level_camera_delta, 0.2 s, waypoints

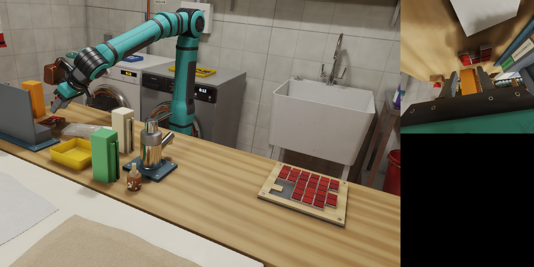R -476 383 1021, -61 77 16, -25 0 -97, 45. Camera 441, 3 40 92, 100 -8 0

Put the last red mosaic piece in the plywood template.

R500500500500501500500
